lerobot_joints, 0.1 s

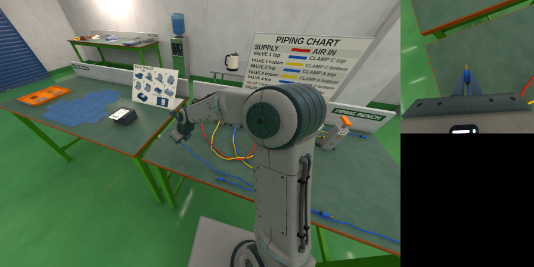R joints -27 23 21 105 4 30 -27, 441 419 95, 15 39 -91, 93 -37 0, 13. Torso joints 440. Base. Camera 3 173 607, 70 20 -68, 27 -96 0
{"j1.pos": -26.8, "j2.pos": 23.3, "j3.pos": 21.1, "j4.pos": 105.1, "j5.pos": 3.6, "j6.pos": 30.0, "j7.pos": -26.6, "grip.pos": 12, "t1.pos": 440.4, "forward.pos": 0.0, "left.pos": 0.0, "turn_left.pos": 0.0}

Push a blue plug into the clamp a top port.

{"j1.pos": -30.7, "j2.pos": 22.0, "j3.pos": 11.9, "j4.pos": 102.0, "j5.pos": 0.8, "j6.pos": 31.8, "j7.pos": -11.8, "grip.pos": 0, "t1.pos": 440.4, "forward.pos": 0.0, "left.pos": 0.0, "turn_left.pos": 0.0}
